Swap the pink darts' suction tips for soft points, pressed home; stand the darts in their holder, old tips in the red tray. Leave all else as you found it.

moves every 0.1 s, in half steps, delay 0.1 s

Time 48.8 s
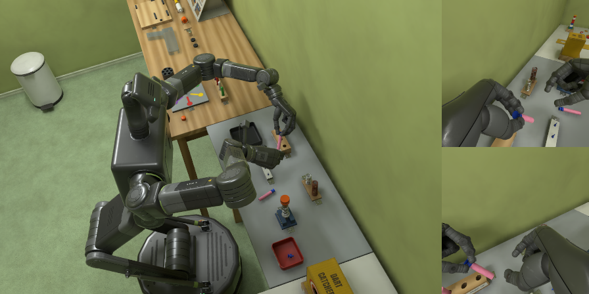C550 R507830522531572563590500456013t515527625i515567625m506543574r490540566l479539559e474760434 L513831547474581447411501546005t515464624i524446625m506442625r490457556l478458551e440805627

R528522573512446499500 L496498536555500473500
R534520590514442499500 L496500536553500473500
R533512594514442499500e520570507 L494502534551502472500
R530522588514444499500e521596513 L493512526543502478500
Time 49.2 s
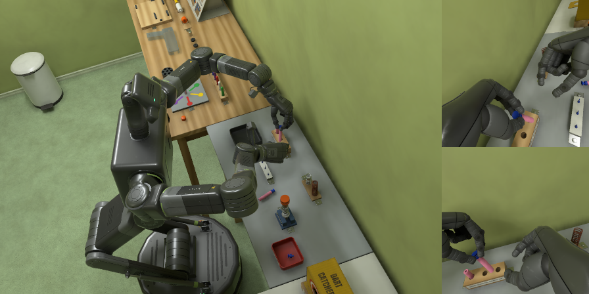C550 R511833535508567574599502488013t515527625i515567625m506543574r490540566l479539559e476767432 L513832556490597480411501546005t515464624i524446625m506442625r490457556l478458551e439798629

R528548573514448497500e521614523 L495526514527500487500
R521564555512458499500e515606527 L498530504
R514562537508470498500e509584528
R507540522506482498500
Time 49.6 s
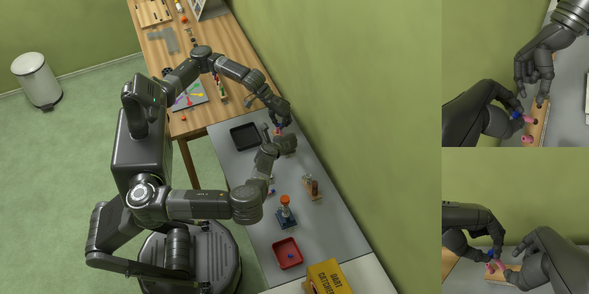C550 R515841549482561578598501522013t515527625i515567625m506543574r490540566l479539559e480785436 L513837560500600500412500547005t515464624i524446625m506442625r490457556l478458551e439798629

R502518508
L496498498
hold
hold
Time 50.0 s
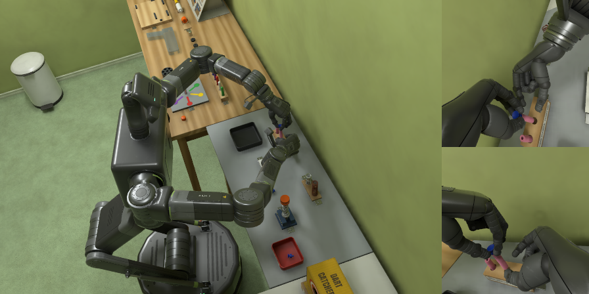C550 R516847552476559577596499530013t515527625i515567625m506543574r490540566l479539559e480792438 L513837560500600500412500547005t515464624i524446625m506442625r490457556l478458551e439798629

hold
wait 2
L498500496502500500500
L498502494504500500500
L498504492504500502500
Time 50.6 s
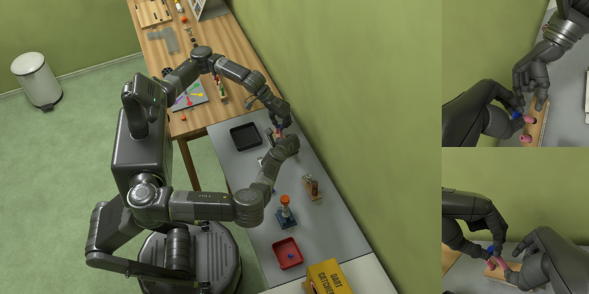C550 R516847552477559577596499529013t515527625i515567625m506543574r490540566l479539559e480792438 L513838560500600500412500547005t515464624i524446625m506442625r490457556l478458551e439798629

R498498498 L496502492504500502500t500489496i499504499
hold
L498500498
L498504498
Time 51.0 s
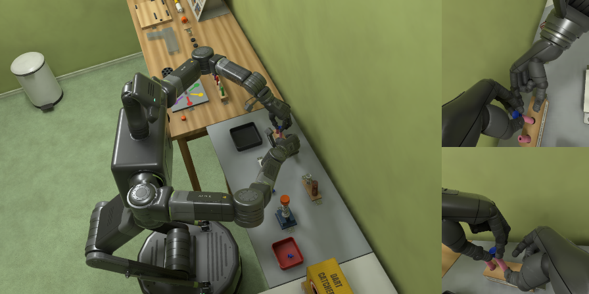C550 R516847552477559577596500529013t515527625i515567625m506543574r490540566l479539559e480792438 L513838559499600502412498547005t515463624i524445626m506442625r490457556l478458551e440798628

L498508498
L498508498
L498508498
L498508498
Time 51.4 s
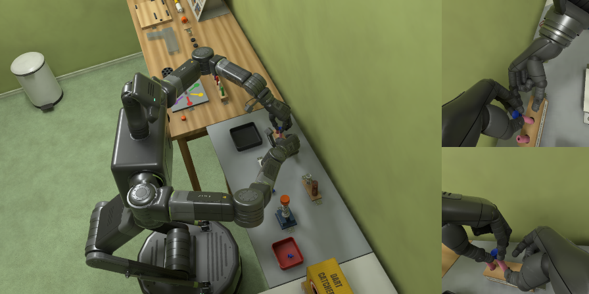C550 R516847552477559577596500529013t515527625i515567625m506543574r490540566l479539559e480792438 L513840559499600502412498547005t515463624i524445626m506442625r490457556l478458551e440799628

L498498498
hold
hold
hold
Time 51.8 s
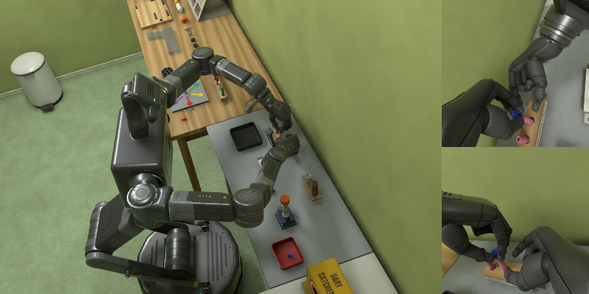C550 R516847552477559577596500529013t515527625i515567625m506543574r490540566l479539559e480792438 L513840559499600502412498547005t515463624i524445626m506441625r490457556l478458551e440799628

hold
hold
L496490500
L494484500502500500500
L496484500
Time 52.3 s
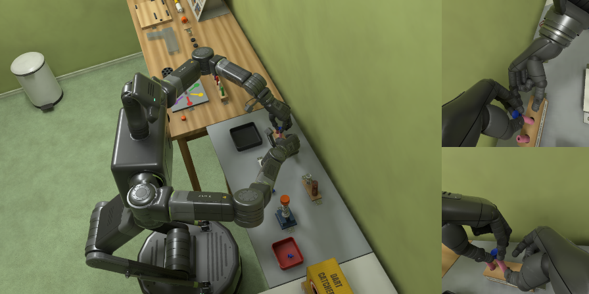C550 R516847552477559577596500529013t515527625i515567625m506543574r490540566l479539559e480792438 L513839559499600502412498547005t515463624i524445626m506441625r490457556l478458551e440799628

hold
hold
hold
L498498498494500494500
L496498500489500489500t499491497i499505498m500507497
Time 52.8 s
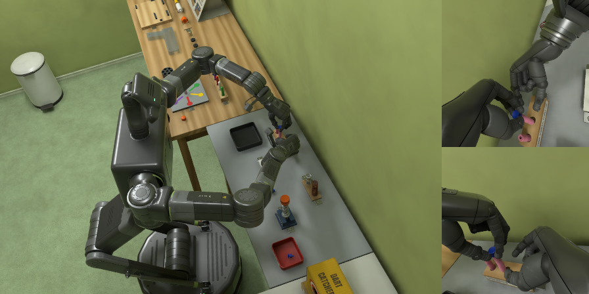C550 R516847552477559577596499529013t515527625i515567625m506543574r490540566l479539559e480792438 L513838560499600503412498547005t515463624i524445626m506441625r490457556l478458551e440798628

L496498500488500491500
hold
hold
hold
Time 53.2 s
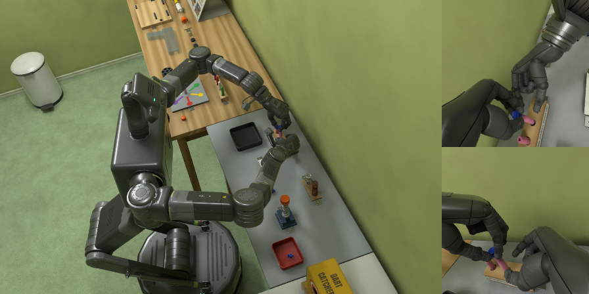C550 R516847553477559577596499529013t515527625i515567625m506543574r490540566l479539559e480792438 L513838560503600497412504547005t515464624i524446625m506441625r490457556l478458551e437799630

L500498498502500500500
L500500498504500500500
L500502498506500500500
hold
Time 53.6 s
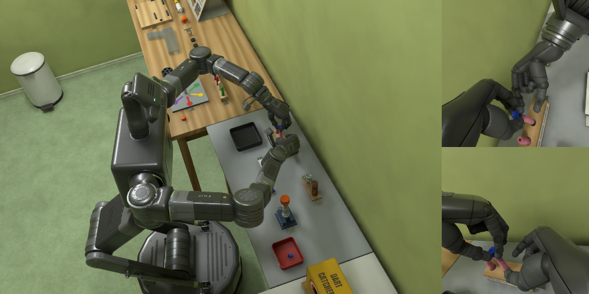C550 R516847552477559577596499529013t515527625i515567625m506543574r490540566l479539559e480792438 L513839560503600498412504547005t515464624i524446625m506441625r490457556l478458551e437799630

L498500498
L498504498
L498508498
L498510498
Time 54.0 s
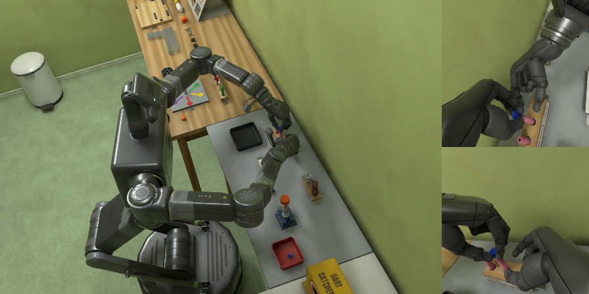C550 R516847552477559577596499529013t515527625i515567625m506543574r490540566l479539559e480792438 L513840559503600500412503547005t515464624i524446625m506441625r490457556l478458551e438799630

L498508498
L498508498
L498508498
L498510498
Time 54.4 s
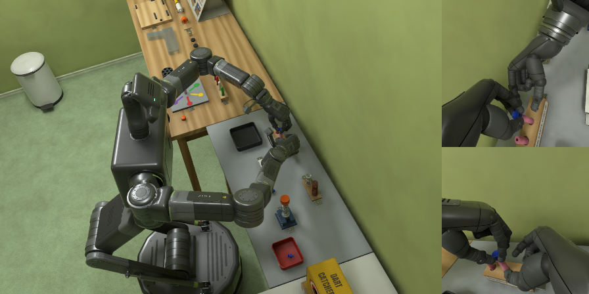C550 R516847552477559577596499529013t515527625i515567625m506543574r490540566l479539559e480792438 L513842559503600499412503547005t515464624i524446625m506441625r490457556l478458551e438800629

L498510498t501490497
L498510498
L498506498
hold
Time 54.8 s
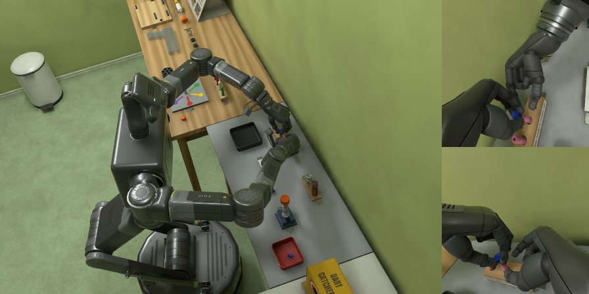C550 R516847552477559577596499529013t515527625i515567625m506543574r490540566l479539559e480792438 L513844559503600500412503547005t515464624i524446625m506442625r490457556l478458551e438801629

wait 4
L498496500
hold
hold
hold
R496506508
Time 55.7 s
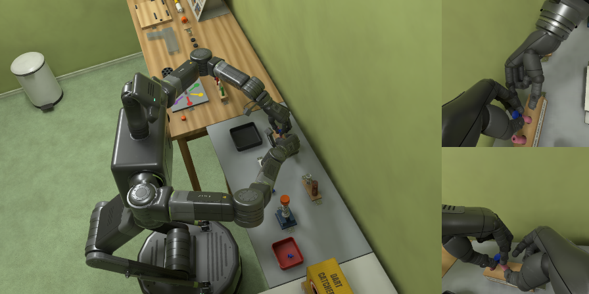C550 R516847552477559577596499529013t515527625i515567625m506543574r490540566l479539559e480792438 L513844560503600499412503547005t515464624i524446625m506442625r490457556l478458551e437801630

R493514518e501528518
R491520524e499536520
R491518522500502502500e499534518
R493514520e499528516
